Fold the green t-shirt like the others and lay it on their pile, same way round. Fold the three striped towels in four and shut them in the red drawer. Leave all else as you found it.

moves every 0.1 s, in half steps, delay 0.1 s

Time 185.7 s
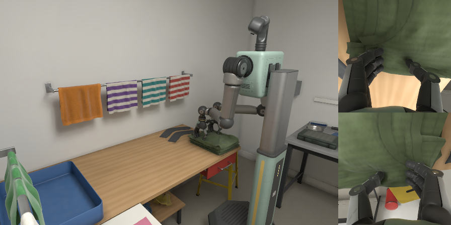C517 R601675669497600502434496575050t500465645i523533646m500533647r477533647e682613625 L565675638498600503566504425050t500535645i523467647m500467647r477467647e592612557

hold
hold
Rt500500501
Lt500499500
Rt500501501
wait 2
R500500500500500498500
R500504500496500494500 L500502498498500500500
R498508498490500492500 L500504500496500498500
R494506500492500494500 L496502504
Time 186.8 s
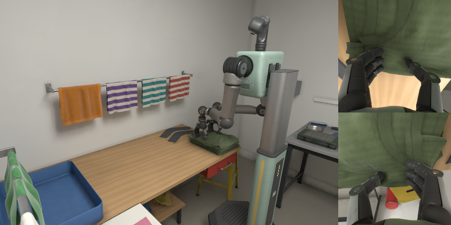C517 R601676669499600501434499575050t500465645i523533646m500533647r477533647e680613626 L565676638498600503566503425050t500535645i523467647m500467647r477467647e592612557

R494502504 L494500506
R494502504r500501500 L494500506
R492502506i500501501 L494500506
R490502508t500501499m500502500 L494500508
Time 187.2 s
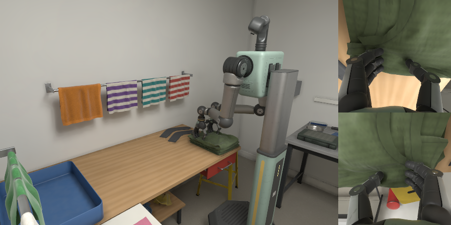C517 R600676670502600498434503575049t500465645i523532646m500531646r477532646e677612627 L564676639499600501566502425050t500535645i523467647m500467647r477467647e592611560

R492502508i500502501r500502500 L492500508
R492502508t500502499m500503500 L492500508
R492502508i500503501m500504501 L494500506
R492500508i500504501r500503501 L494498506
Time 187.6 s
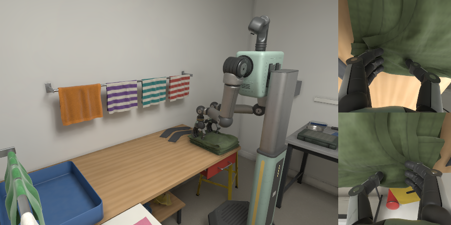C517 R598676672502600497434503575049t500465645i523531646m500531646r477532646e675612628 L563676641499600501566502425050t500535645i523467647m500467647r477467647e592611562

R494500508m500504501 L494500506t500500501
R496502504t500502500i500504501 L496500504
Ri500504500
R500502500
